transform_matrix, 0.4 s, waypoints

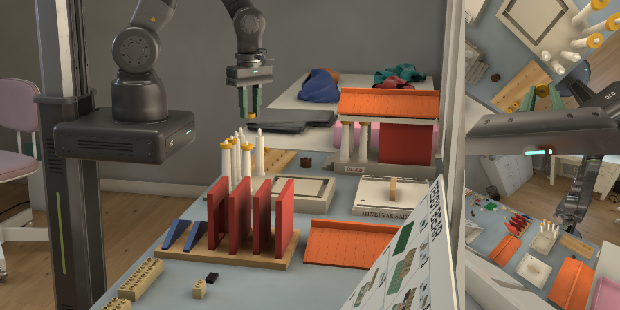R 348 32 182, 1 1 -100, -65 -76 -1, 27. Base. Camera 757 -1552 521, -27 93 -27, 96 27 -1
matrix: 0.756 -0.655 0.008 0.348 -0.655 -0.756 0.007 0.032 0.001 -0.010 -1.000 0.182; gripper: 0.027
base: 0.000 0.000 0.000

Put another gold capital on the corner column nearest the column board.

matrix: 0.756 -0.654 0.006 0.338 -0.654 -0.756 -0.001 -0.017 0.006 -0.003 -1.000 0.202; gripper: 0.017
